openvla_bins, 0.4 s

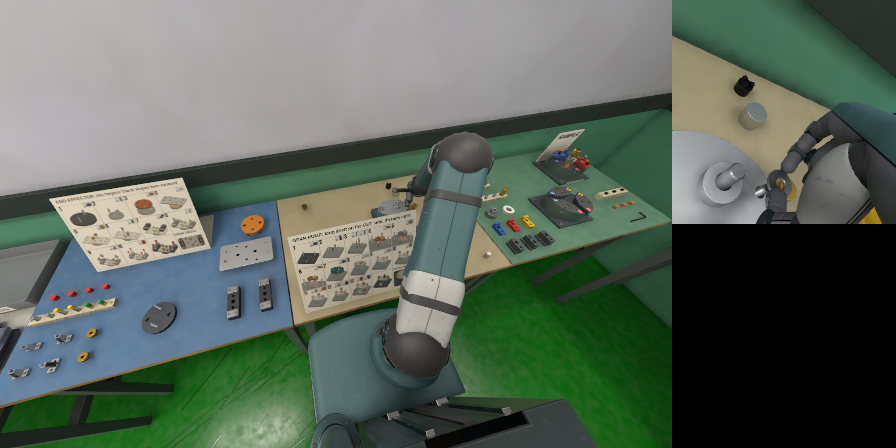R 315 -100 990, 0 61 79, 30 -76 58, 10, tips 18 29 107, 18 63 108, 6 45 64. Base. Camera 818, 0 -60 -80

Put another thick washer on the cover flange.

127 128 128 128 128 128 0 128 128 128 128 128 128 128 128 128 128 128 128
